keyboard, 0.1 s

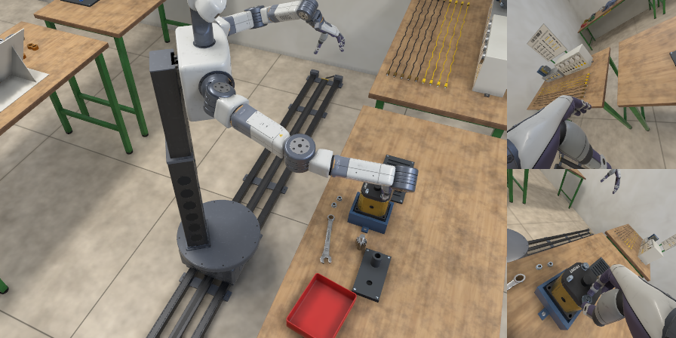R 414 1190 993, 1 100 1, 10 -1 99, 4, tips 17 33 124, 16 60 125, 7 45 63, -10 43 56, -22 41 51. L 297 1074 1718, 0 100 0, -99 0 -17, 96, tips 15 12 123, 21 -106 124, 4 -106 125, -13 -107 122, -28 -104 102. Base. Camera 1372, -2 73 69, 100 3 0

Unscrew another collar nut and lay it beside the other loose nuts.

R> x4
